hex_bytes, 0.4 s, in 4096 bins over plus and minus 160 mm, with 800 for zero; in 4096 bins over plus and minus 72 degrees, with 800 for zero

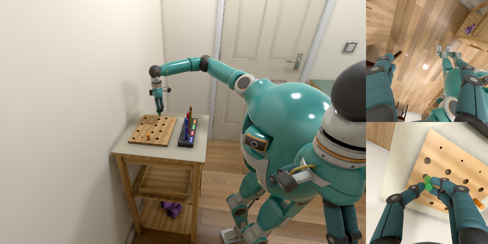R -153 581 1019, 0 100 0, 36 -1 -93, 8, tips 0 -12 146, 12 14 147, -12 11 147. L 203 322 187, 0 100 0, -26 0 97, 126, tips 0 75 145, 12 -74 147, -12 -74 147. Base. Camera 1525, 0 55 83, 100 1 0

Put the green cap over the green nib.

A35A82574800800800FFF800800800800800800800800800800800800800800800000800800800800800800800800800800800800
